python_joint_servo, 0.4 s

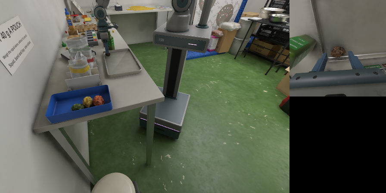R joints 70 46 12 109 -20 27 5, 295 -423 869, 0 0 -100, 76 65 0, 59. Torso joints 601. Base. Camera 1029 191 1236, -69 -30 -66, -40 92 0
arm.servo_j([1.224, 0.808, 0.207, 1.895, -0.341, 0.474, 0.085])
arm.gripper.move(0.059)
torso.move(0.601)
base.move(0.000, 0.000, 0.000)

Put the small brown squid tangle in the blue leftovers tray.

arm.servo_j([1.215, 0.878, 0.200, 1.875, -0.389, 0.429, 0.121])
torso.move(0.603)
